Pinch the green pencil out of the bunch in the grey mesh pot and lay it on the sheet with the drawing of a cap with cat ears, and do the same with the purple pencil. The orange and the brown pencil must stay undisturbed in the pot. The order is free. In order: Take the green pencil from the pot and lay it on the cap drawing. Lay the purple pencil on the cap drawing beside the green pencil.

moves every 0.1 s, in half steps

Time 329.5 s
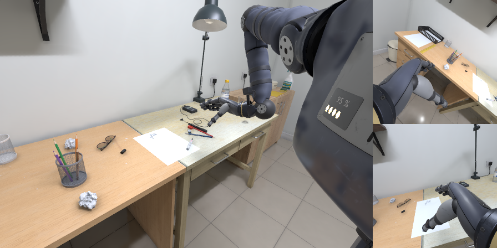C526 R523571426418558501479468592096t515488623i521606624m504606625r487607622l472604602e557484434 L487572284499548588600493505096t515512623i521394624m504394625r487393622l472396602e574567195

hold
Rm500498500
Ri498500500m500481499r500489501l500498501
Ri496500500m500456485r500458494l502476507
Ri495500500m502444462r502436467l506446496
Rm502458456r503448447l507438468
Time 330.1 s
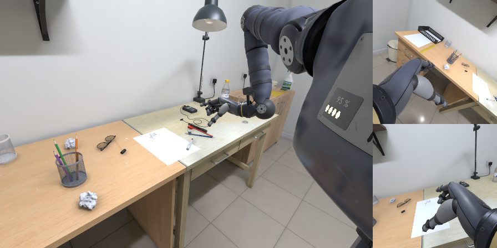C526 R523571426418558501479468592081t515488623i518606624m504562610r488564615l474578609e557484434 L487572284499548588600493505096t515512623i521394624m504394625r487393622l472396602e574567195

Ri498500500m502481468r502475456l504461454
Rl502488462
Rm500498493
Rt500501500i499499500m500500495r500501495l501500494
R488502498499498502500t500509501i499491501l500500498
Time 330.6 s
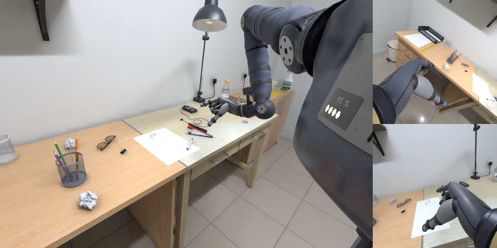C526 R523571426418558501479468592071t515488623i515605624m506543576r490539570l479539561e557484434 L487572284499548588600493505096t515512623i521394624m504394625r487393622l472396602e574567195

R471504494498496506500t500513501i500489501
R451506490494492513500t500515501i500485501
R432512487493486520500t500513500i500487500
R424514488491480526500t500513500i500487500
R424514488491478529500t500514500i500488500
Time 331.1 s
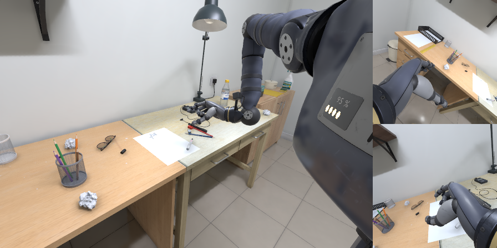C526 R507574422410542487472470591038t515510624i515583625m506544574r490540567l478539560e560491435 L487572284499548588600493505096t515512623i521394624m504394625r487393622l472396602e574567195

R425514486491478529500t500513500i500488500
R425514486492476528500t500510500i500488500
R419516487494476529500t500509500i500488500
R409518483497474529500t500508500i500495500
R401518481501474524500t500507500i500495500
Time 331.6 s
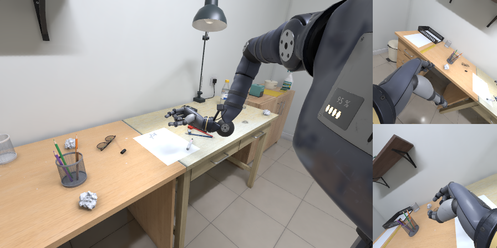C526 R484577417408516464460466585015t515525624i515568625m506544574r490540567l478539560e564509435 L487572284499548588600493505096t515512623i521394624m504394625r487393622l472396602e574567195

R395516482503476518500t500503500
R393514480504478511500
R392512479506480505500t501511497i502488497m500500498r500500498l501500499
R390510478508482499500t500501500i500499500m500500501r500500499l501500500
R392508476511484493500t501509498i501492498m500500499r500500498l500500499
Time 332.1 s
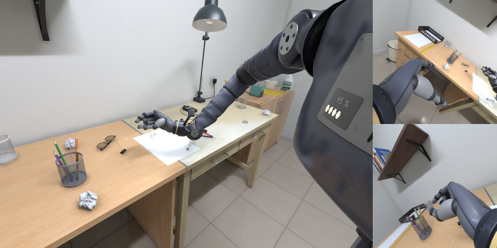C526 R455580411416512447447458574005t516532623i516561625m506543574r490540566l479539559e560529430 L487572284499548588600493505096t515512623i521394624m504394625r487393622l472396602e574567195

R392504476514484486500t499496501i498505501m500500501r500500501l500500501
R390500475517486477500i499504501
R397494476516488472500r500500501
R409490475517488467500
R422488478517490465500e454484498
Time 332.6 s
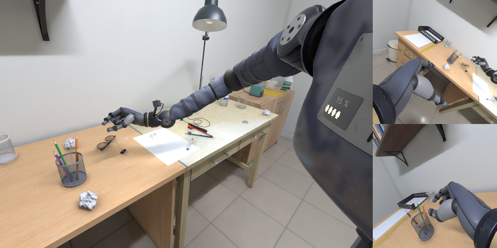C526 R428580404429538441430463561010t515529624i515564626m506544574r490540566l479539560e547534426 L487572284499548588600493505096t515512623i521394624m504394625r487393622l472396602e574567196

R432486481515492463500
R445486485513492466500
R459486481509492474500e480518486
R468488488507496477500e489542475
R470492493508496475500e481538473
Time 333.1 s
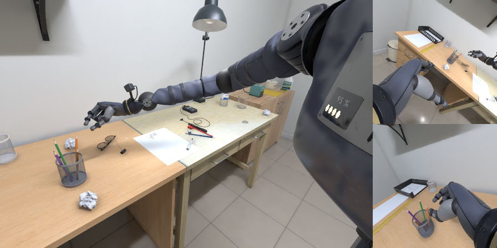C526 R416578400446560441418478553010t515529624i515564626m506544574r490540566l479539560e540536423 L487572284499548588600493505096t515512623i521394624m504394625r487393622l472396602e574567195

R463488495510498469500e458512478
R456484487510496464500
R456484487511496462500
R459486483508494462500
R459490483508494462500
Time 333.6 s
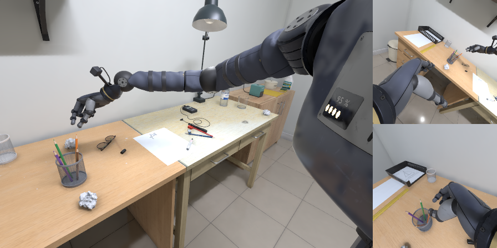C526 R406575396472579445412502548010t515529624i515564626m506544574r490540566l479539560e524535416 L487572284499548588600493505096t515512623i521394624m504394625r487393622l472396602e574567195

R455494482508496462500
R446498477509498465500
R444504473506498471500
R453512475503498484500
R469516484
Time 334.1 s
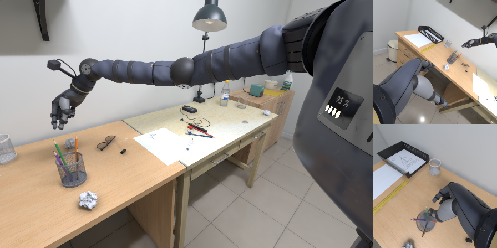C526 R393576390493585448414521546010t515529624i515564626m506544574r490540566l479539560e499527398 L487572284499548588600493505096t515512623i521394624m504394625r487393622l472396602e574567196

R485510496501500498500
hold
hold
hold
R503512497
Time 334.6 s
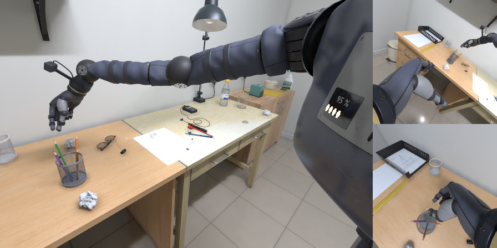C526 R392577390494586449414521546010t515529624i515564626m506544574r490540566l479539560e496526394 L487572284499548588600493505096t515512623i521394624m504394625r487393622l472396602e574567195

R504526493502502501500
R502540488
R503548484
R503546484
R502540486
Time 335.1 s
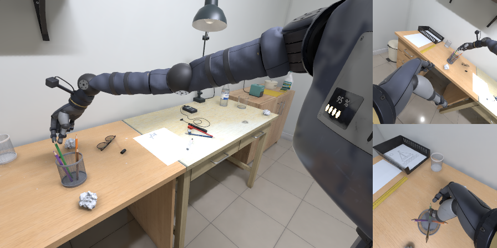C526 R393587387493586449414521547010t515529624i515564626m506544574r490540566l479539560e497530392 L487572284499548588600493505096t515512623i521394624m504394625r487393622l472396602e574567195

R501528490502500501500
R502520491
R502512494
hold
hold
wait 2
